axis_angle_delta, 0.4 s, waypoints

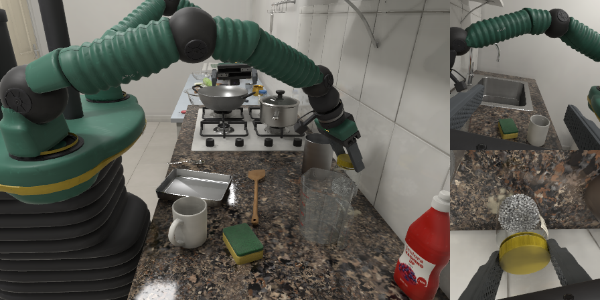R 767 -49 138, 51 13 -85, -26 96 -1, 60. L 463 141 317, -8 -99 -7, -99 8 -6, 110. Base. Camera 391 -767 496, 5 91 -41, 100 -5 1

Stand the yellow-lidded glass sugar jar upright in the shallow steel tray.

right position: -10.1 2.0 1.1; rotation: -0.08 0.16 0.98 16.4; gripper: 5.0
left position: -0.2 -0.1 -0.1; gripper: 10.0
base: 0.0 0.0 0.0
